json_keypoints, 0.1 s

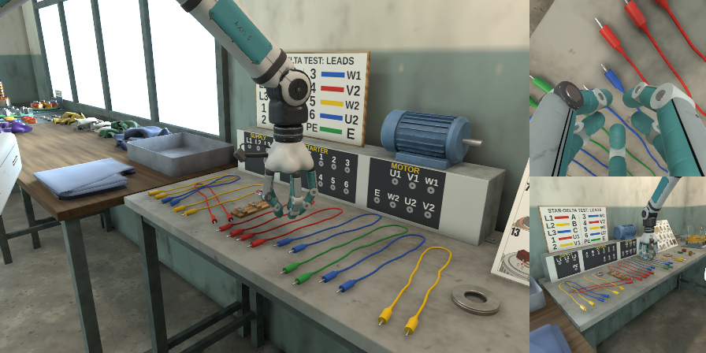R 657 8 84, 0 0 -100, 99 16 0, 29, tips 0 -22 147, 21 -7 147, 13 18 147, -13 18 147, -21 -7 147. Camera 290 -667 403, 40 86 -31, 91 -42 -1
{"arm": {"points": [656.7, 8.2, 204.0, 633.0, 4.3, 84.0, 681.2, 12.2, 84.1], "thumb": [0.0, -22.4, 146.9], "index": [21.1, -6.8, 146.6], "middle": [13.4, 18.1, 146.6], "ring": [-13.3, 17.8, 146.5], "little": [-21.1, -6.7, 146.6]}}

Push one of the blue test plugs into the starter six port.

{"arm": {"points": [653.6, 8.4, 194.1, 629.8, 4.5, 74.1, 678.1, 12.4, 74.2], "thumb": [0.0, -22.4, 146.1], "index": [21.4, -6.8, 146.8], "middle": [12.7, 18.6, 146.8], "ring": [-12.7, 18.6, 146.8], "little": [-21.4, -6.8, 146.8]}}
